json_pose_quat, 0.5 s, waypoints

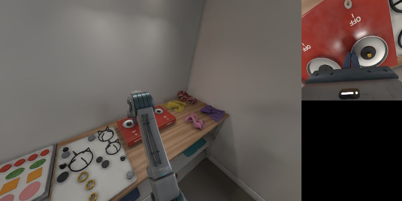R 656 -117 82, 0 0 -100, 31 95 0, 4. Base. Camera 1 104 711, 74 -44 -51, -51 -86 0
{"arm": {"position": [0.656, -0.117, 0.082], "rotation": [0.000, -0.157, -0.988, 0.001], "gripper": 0.004}, "base": [0.000, 0.000, 0.000]}

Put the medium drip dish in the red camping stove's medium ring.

{"arm": {"gripper": 0.017}, "base": [0.000, 0.000, 0.001]}
